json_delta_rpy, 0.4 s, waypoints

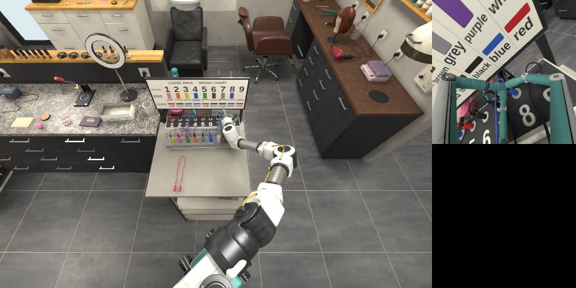R 660 -703 1030, 73 -55 -41, -47 4 -88, 0, tips 0 -1 166, 7 3 166, -6 2 166. Base. Head -42 57. Camera 22 -55 2044, 40 -35 -84, -66 -75 0

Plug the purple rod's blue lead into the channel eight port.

{"arm": {"position": {"x": 0.7, "y": 0.4, "z": -1.8}, "rotation": {"roll": -0.1, "pitch": -0.2, "yaw": 0.1}, "grip": 0.03, "thumb": {"thumb_x": 0.0, "thumb_y": 12.2, "thumb_z": -7.0}, "index": {"index_x": -14.0, "index_y": -6.8, "index_z": -9.0}, "middle": {"middle_x": 12.0, "middle_y": -4.8, "middle_z": -8.0}}, "base": {"forward": 0.2, "left": 0.2, "turn_left": 0.0}, "head": {"pan": 0.1, "tilt": 0.0}}
